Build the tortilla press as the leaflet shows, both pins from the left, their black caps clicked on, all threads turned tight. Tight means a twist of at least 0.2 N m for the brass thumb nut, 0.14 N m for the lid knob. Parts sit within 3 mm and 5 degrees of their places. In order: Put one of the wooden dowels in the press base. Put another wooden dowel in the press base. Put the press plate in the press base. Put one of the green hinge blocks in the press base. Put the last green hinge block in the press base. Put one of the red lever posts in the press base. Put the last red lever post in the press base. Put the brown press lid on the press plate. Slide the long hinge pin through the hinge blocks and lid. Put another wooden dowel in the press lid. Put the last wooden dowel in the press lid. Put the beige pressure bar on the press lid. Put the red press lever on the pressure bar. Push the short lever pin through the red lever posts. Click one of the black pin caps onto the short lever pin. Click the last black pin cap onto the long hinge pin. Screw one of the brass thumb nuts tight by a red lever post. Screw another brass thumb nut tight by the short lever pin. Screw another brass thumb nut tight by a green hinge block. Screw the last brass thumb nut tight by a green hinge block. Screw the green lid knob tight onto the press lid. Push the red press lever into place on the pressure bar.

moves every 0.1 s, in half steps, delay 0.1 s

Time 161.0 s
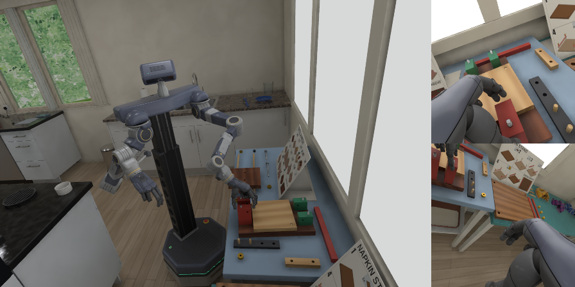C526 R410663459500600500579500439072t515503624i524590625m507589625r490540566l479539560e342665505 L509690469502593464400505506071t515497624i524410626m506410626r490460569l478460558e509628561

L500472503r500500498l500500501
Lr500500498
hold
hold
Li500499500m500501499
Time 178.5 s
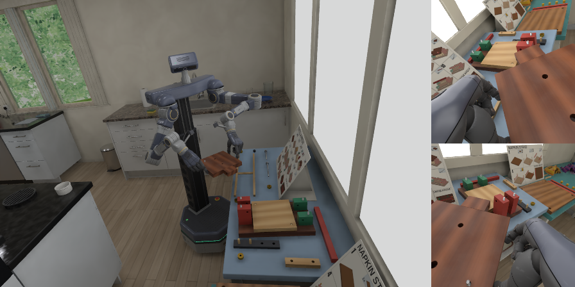C526 R459675534542588523547500412043t504509624i512589624m506543573r490540565l478539559e374676584 L500675560475595482440499580042t505490624i512411625m506457573r490460564l479460558e547624651

B507483514
B509476519
B512469524
B514463529
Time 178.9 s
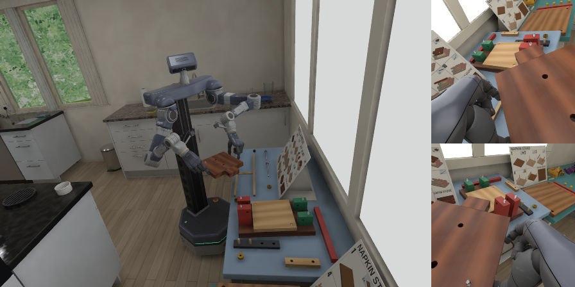C526 R462674529541588525551500414043t504509624i512589624m506543573r490540565l478539559e375676576 L502675556475595480437499577042t505490624i512411625m506457573r490460564l479460558e545624650

B517458534
B519453538
B521448542
B523444545
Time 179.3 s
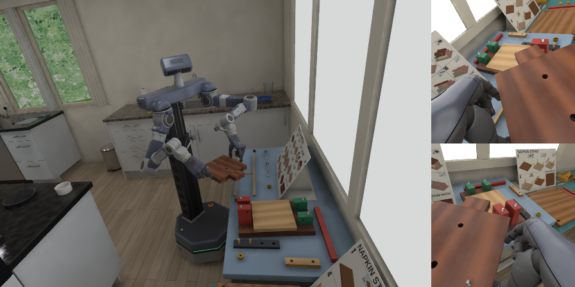C526 R468674513538588529560500420043t504509624i512589624m506543573r490540565l478539559e377676545 L505675544478595478428499570042t505490624i512411625m506457573r490460564l479460558e536624641

B524442547
B525439549
B526437551
B527436552
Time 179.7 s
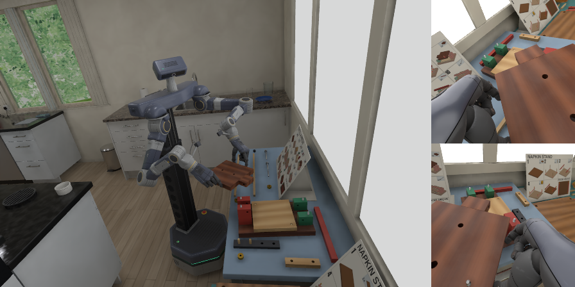C526 R479675494533588535571501430043t504509624i512589624m506543573r490540565l478539559e385676512 L511675530481595475419499558042t505490624i512411625m506457573r490460564l479460558e528624631

B527437552
B527437551
B526439550
R509496531 B525441548
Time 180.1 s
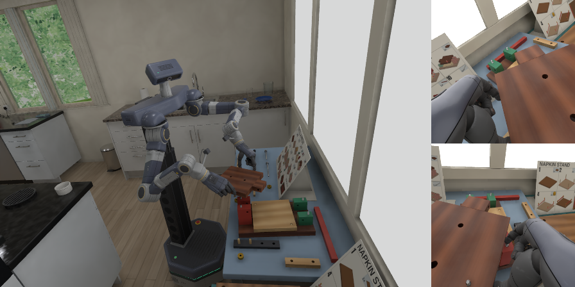C526 R495675475527588539582501442043t504509624i512589624m506543573r490540565l478539559e398676479 L520675517486595472411499545042t505490624i512411625m506457573r490460564l479460558e521624619

B523443546
B521447543
B519451539
B518456535
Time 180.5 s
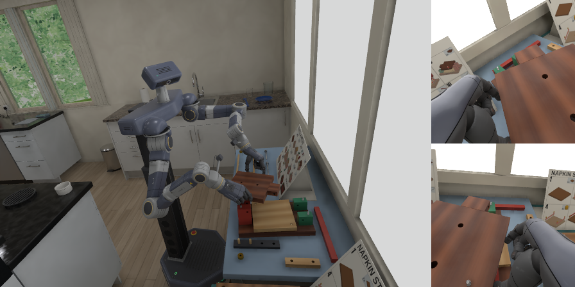C526 R508675463522588543588501453043t504509624i512589624m506543573r490540565l478539559e410676459 L528675507489595471406499533042t505490624i512411625m506457573r490460564l479460558e517624611

B516461531
B513468526
B510474521
B507480516
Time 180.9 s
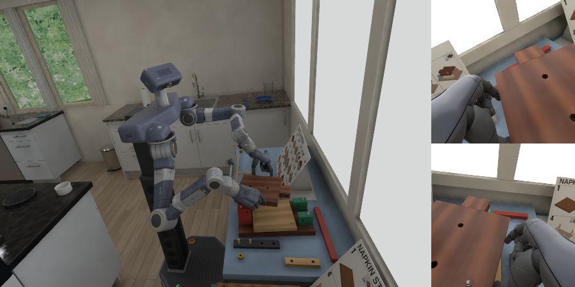C526 R521675454518588545593501462043t504509624i512589624m506543573r490540565l478539559e424676438 L537675500492595470403499523042t505490624i512411625m506457573r490460564l479460558e514624601

B505487511
B502494505
hold
hold
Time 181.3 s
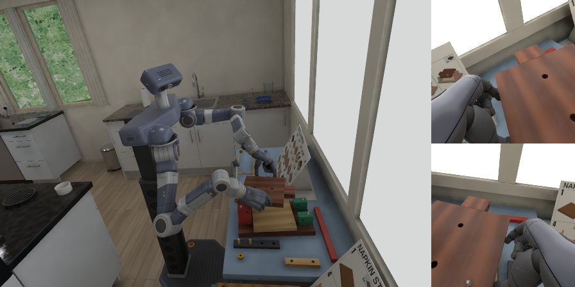C526 R525675452517588545594501465043t504509624i512589624m506543573r490540565l478539559e427676435 L538675498493595470402499521042t505490624i512411625m506457573r490460564l479460558e514624599

hold
hold
hold
R522512524507484498500 L491504475494498500500
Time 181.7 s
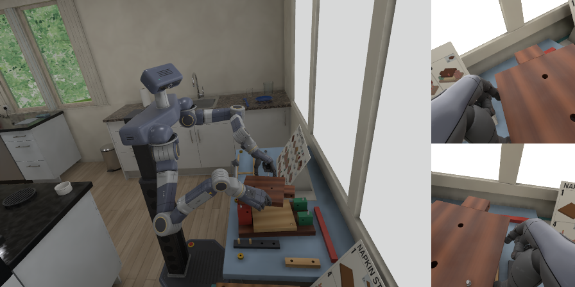C526 R524675452517588545593500465043t504509624i512589624m506543573r490540565l478539559e427676435 L538675499493595470402499521042t505490624i512411625m506457573r490460564l479460558e514624599

R544526520507474498500 L499518475496490502500
R561540517506468500500 L508532472496484502500
R567548517507466501500 L512540470496480502500
R549548521507472501500 L505542472496486502500
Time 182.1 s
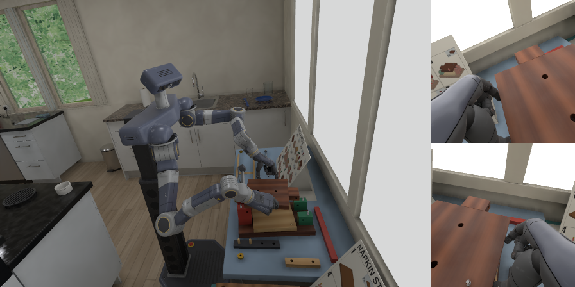C526 R534682450509587548597502478043t504509624i512590624m506543573r490540565l478539559e435672431 L542682497496595470400498508042t505491624i512411625m506457573r490460564l479460558e514629593

R526544528507480498500 L497538475497494500500e499520472
R508538532 L490532479e498516482
R498532534 L487526479493504499500e497518486
R495518534 L487514479
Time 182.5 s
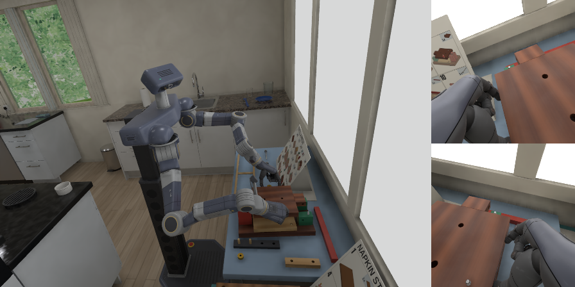C526 R540691449505586550599502486042t504509624i512590624m506543573r490540565l478539559e437673432 L544691497498596471400498500042t505490624i512411625m506457573r490460564l479460558e514633590

R497506533
hold
hold
R498502534 L488496480
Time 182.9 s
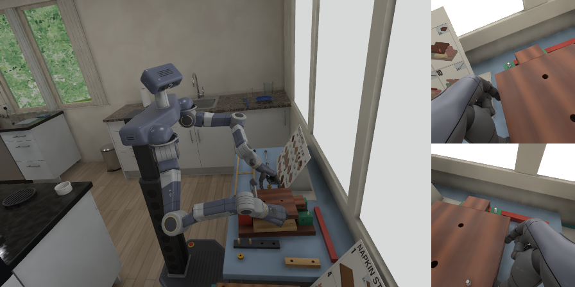C526 R540694449505587550599502486042t504509624i512590624m506543573r490540565l478539559e437674433 L544693497498596471400498499042t504491624i512411625m506457573r490460564l479460558e514634590

R498506537503490500500 L488502483
R498510537 L488506483
R498508537 L488504483494504500500
R497504535506492500500
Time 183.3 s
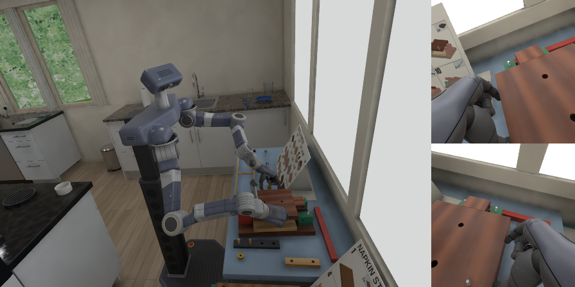C526 R540695449505587549599502486043t505509624i512590624m506543573r490540565l478539559e437674433 L544695497498596470400498499042t505491624i512411625m506457573r490460564l479460558e513635591

L490494479
hold
hold
R497502533 L488494480
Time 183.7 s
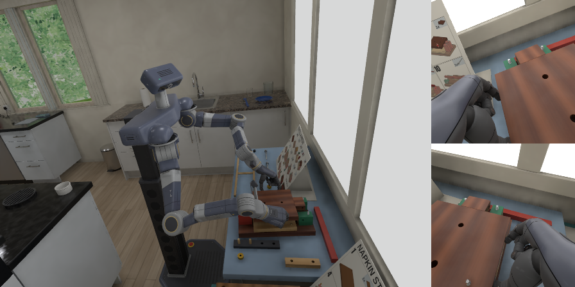C526 R540696449505587549599502487042t504509624i512590624m506543573r490540565l478539559e437674433 L544696498498596471400498498042t504491624i512411625m506457573r490460564l479460558e513636591

R497506533 L488500480
R495510534 L487504479
R494510533 L487504479
R494514533 L485508478
